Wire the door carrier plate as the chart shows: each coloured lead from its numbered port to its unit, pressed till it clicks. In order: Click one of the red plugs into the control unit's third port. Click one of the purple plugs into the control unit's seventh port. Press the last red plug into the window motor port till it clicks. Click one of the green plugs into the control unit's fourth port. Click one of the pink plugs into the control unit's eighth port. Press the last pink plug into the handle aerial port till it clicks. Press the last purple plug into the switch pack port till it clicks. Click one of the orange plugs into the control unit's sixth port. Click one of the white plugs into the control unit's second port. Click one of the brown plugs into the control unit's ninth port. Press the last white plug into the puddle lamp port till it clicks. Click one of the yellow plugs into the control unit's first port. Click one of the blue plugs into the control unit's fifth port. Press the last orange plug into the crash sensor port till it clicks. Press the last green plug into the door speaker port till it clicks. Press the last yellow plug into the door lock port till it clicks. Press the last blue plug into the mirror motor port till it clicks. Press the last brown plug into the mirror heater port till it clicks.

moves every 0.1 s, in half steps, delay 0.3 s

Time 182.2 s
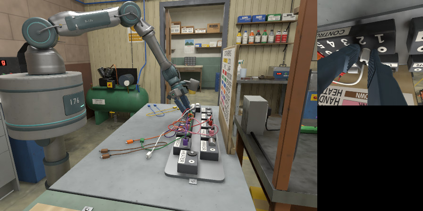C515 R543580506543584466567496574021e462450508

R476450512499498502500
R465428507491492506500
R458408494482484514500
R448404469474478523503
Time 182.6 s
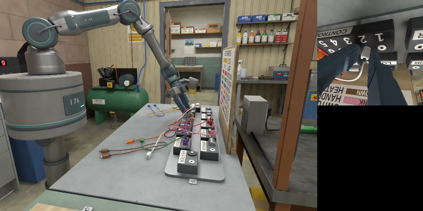C515 R541575508543584466566497575021e459445509

R440410444468472534503
R428434418465472541500
R420462402467474548500
R410486392472480552500
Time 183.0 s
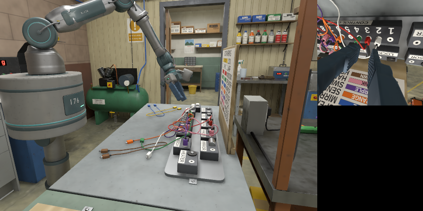C515 R531556503536583457552520583024e452428508

R405496386476484554500
R402504384479486556500
R402508384482488561500
R400514385489488566500
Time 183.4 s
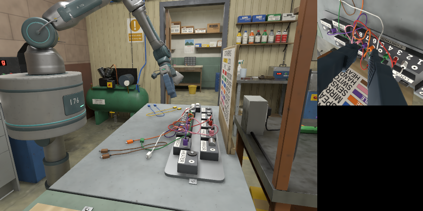C515 R513551481515582445525551582024e451421500

R401520388495490568500
R401524391503492571500
R400530393510494574500
R405538396520496571500
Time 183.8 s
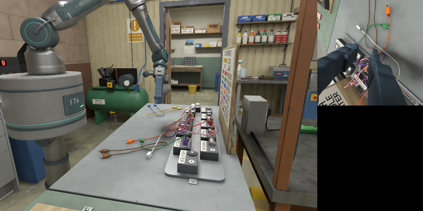C515 R493554458485577438491561579024e455423489

R409548401526500566500
R414556410529504558500
R420564419531508552500
R428566433531508542500
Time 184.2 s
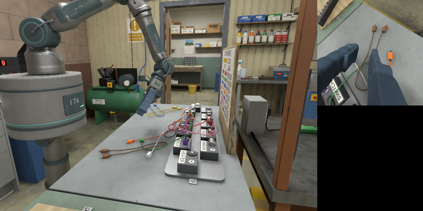C515 R474563437450568447461538584024e463434472

R438564445526508529500
R454552464518506516500
R471536479508502506500
R486520492502500501500
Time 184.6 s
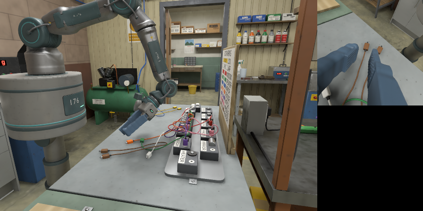C515 R459577422427558464459505591024e467453453

R493506500
hold
hold
R500498500
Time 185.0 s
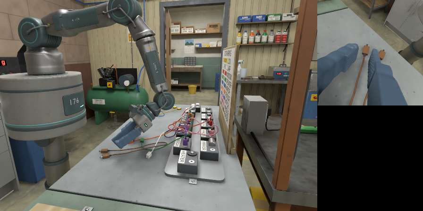C515 R455582419425557468461500592024e468458449

R492504497
R479514492500498500500
R465524487500496500500
R460528483500496500500
R465526484500496500500
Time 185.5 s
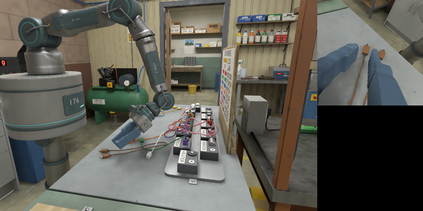C515 R454583419425557467460500592024e468459449

R476522492
R486516499
R486518499
R484520495
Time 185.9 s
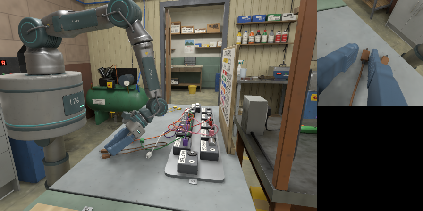C515 R448588415426557465458500591024e467462446

R482522494
hold
R492506497
hold
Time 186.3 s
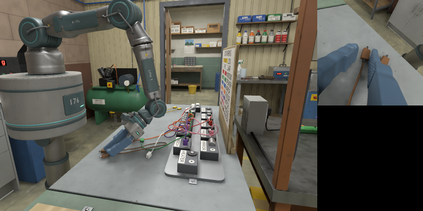C515 R446591416426557465458500591024e468464446

hold
R492488497
R491470496
R486466492
R483478493
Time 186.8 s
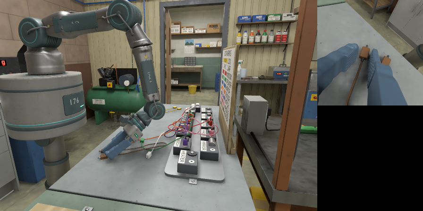C515 R446591416426557465458500591024e467463446

R488498496
R497512500
R502518504
R504514505
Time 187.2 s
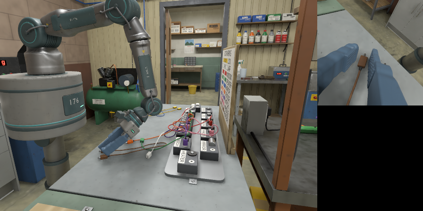C515 R443587414426557465458500591024e466459444

R500510503
R499508502
R498508499
R500508500
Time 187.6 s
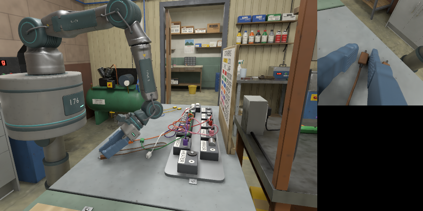C515 R444590415426557465458500591024e467462445

hold
hold
hold
R502504501
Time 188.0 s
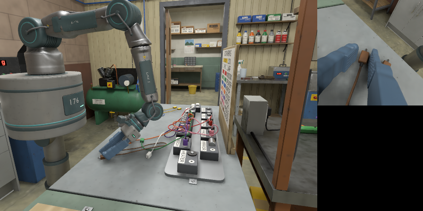C515 R444591414425557465458500591024e467464445

R502506501
R502506501500500497476
hold
hold
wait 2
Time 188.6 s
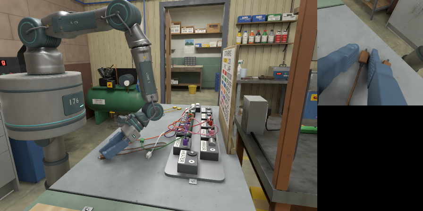C515 R444591415425556465458500591016e467464445

hold
R499498502500500500500
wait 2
R497498500
hold
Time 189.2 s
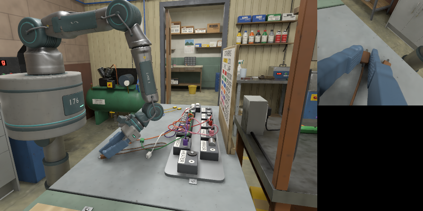C515 R444591415425556465458500591015e467464445

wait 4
R497498500500500500510
R499498502500500500506
hold
hold
hold
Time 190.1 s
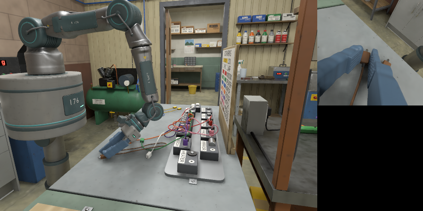C515 R444591415425556465458500591019e467464445

R502500501501500498500
R503502502502500497500
R505502504
R506504502500500497478
hold
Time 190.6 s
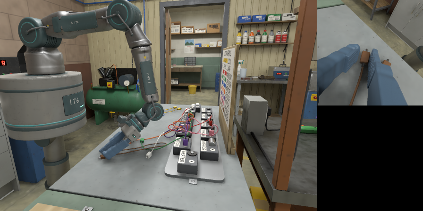C515 R444591415425556465458500591022e467464445

hold
hold
R503504502
hold
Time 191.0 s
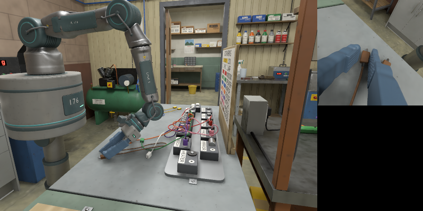C515 R444591415425557465458500591016e467464445

hold
R505492504
R509476504502500497500
R517450507508500499500
R528430513516498499500
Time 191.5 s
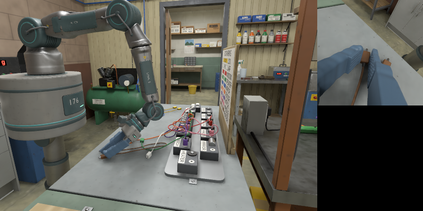C515 R445591415426557465458500591015e467463445

R547414520528498496500
R567408524539496491500
R583412528551492488500
R592420533558488485500
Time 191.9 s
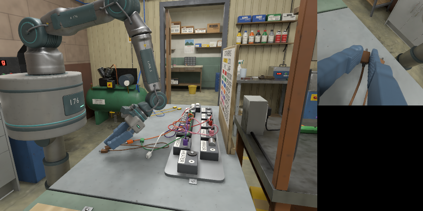C515 R452578417428563471456490589015e465449446

R605430537563482479500
R613440538567476472500
R619450540569470466500
R623460542568466461500
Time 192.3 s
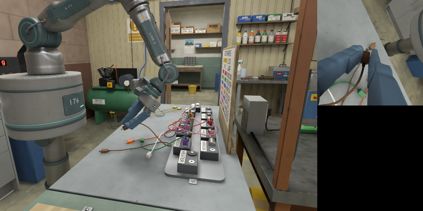C515 R471561424438578493445462575015e459434445

R624470544563462457500
R623482542561460453500
R615504539558460451500
R605528537554462450500
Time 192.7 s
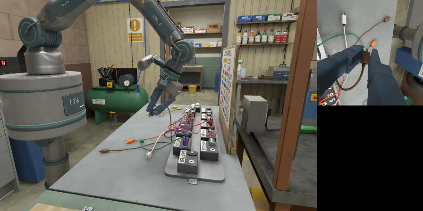C515 R497552432458588521419453535015e457432442

R586556531549466454500
R568576525539472459500
R550580519528480468500
R534570515518488479500
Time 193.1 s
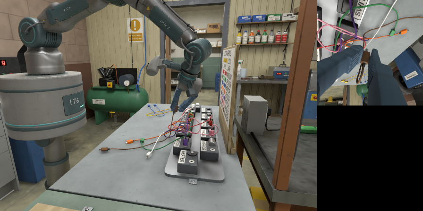C515 R519557440477586546403477494015e461446438

R517550510509496487500
R508532506
R500514503
R498506503
